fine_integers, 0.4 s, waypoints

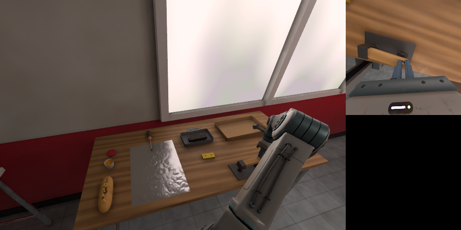R 393 -516 104, -2 2 -100, 31 -95 -2, 8. Base. Camera 8 124 768, 78 -24 -57, -29 -96 0
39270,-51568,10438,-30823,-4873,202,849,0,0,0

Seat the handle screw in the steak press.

39249,-51664,10618,-31317,589,222,3,1,0,1
